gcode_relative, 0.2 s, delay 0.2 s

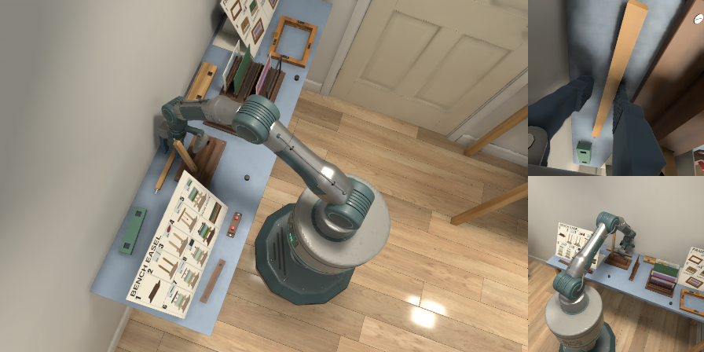R 599 -298 17, 10 24 -97, -92 38 0, 36. Base. Camera 428 329 1525, -10 -33 -94, -99 5 9

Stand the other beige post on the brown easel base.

G91 G1 X0.0 Y-0.3 Z-0.3 A-0.1 B-0.2 C0.0 S19.0
